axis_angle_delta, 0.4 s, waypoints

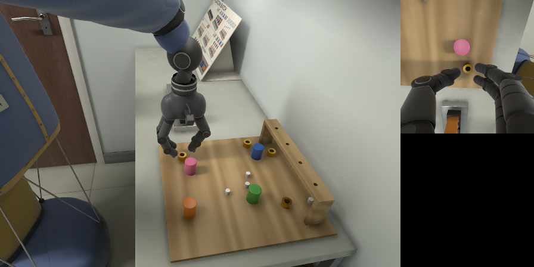R 665 -49 54, 0 0 -100, -96 -27 0, 29, tips 0 -26 176, 15 26 178, -15 26 178. Base. Camera 739 -586 531, -4 78 -62, 99 9 5

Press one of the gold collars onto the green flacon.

position: 0.0 -0.1 -0.1; rotation: -0.11 -0.62 -0.77 0.1; gripper: 3.0; thumb: 0.0 0.0 0.0; index: 0.0 0.0 0.0; middle: 0.0 0.0 0.0
base: 0.0 0.0 0.0
